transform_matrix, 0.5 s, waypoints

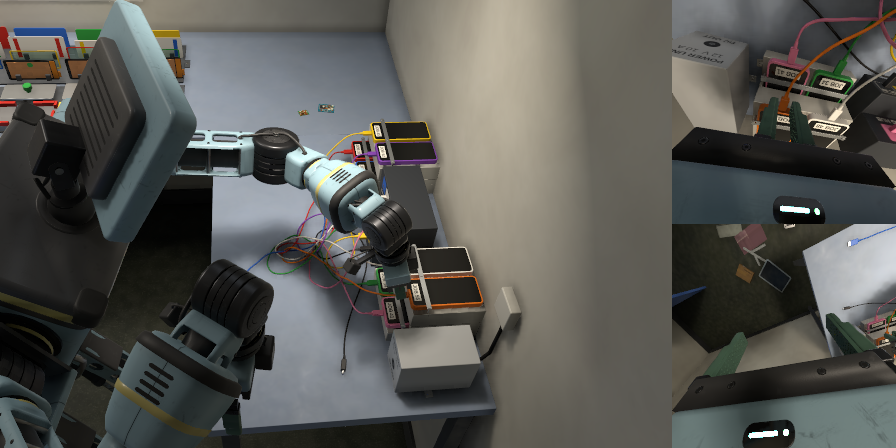R 420 -249 382, 0 0 -100, 0 100 0, 110. L 674 131 128, 25 4 -97, -18 98 0, 17. Base. Camera 523 -656 1184, 1 67 -74, 100 7 7
right matrix: -1.000 -0.001 0.003 0.420 -0.001 1.000 0.002 -0.249 -0.003 0.002 -1.000 0.382; gripper: 0.110
left matrix: -0.952 -0.175 0.251 0.674 -0.170 0.985 0.043 0.131 -0.255 -0.001 -0.967 0.128; gripper: 0.017
base: 0.000 0.000 0.000

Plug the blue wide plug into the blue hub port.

right matrix: -1.000 0.000 0.001 0.420 0.000 1.000 0.000 -0.248 -0.001 0.000 -1.000 0.382
left matrix: -0.938 0.245 0.244 0.588 0.237 0.970 -0.061 0.104 -0.251 0.001 -0.968 0.145
